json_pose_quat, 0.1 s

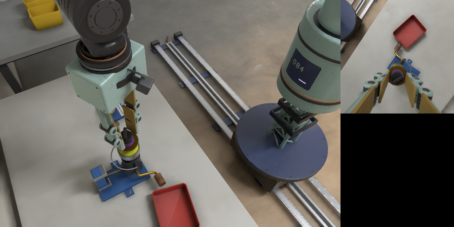R 849 64 1018, 0 0 -100, 88 48 0, 43. Camera 924 438 1582, -28 -53 -80, -88 47 0
{"arm": {"position": [0.849, 0.064, 1.018], "rotation": [0.001, -0.512, -0.859, -0.001], "gripper": 0.043}}

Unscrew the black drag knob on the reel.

{"arm": {"rotation": [0.001, -0.663, -0.749, -0.001]}}
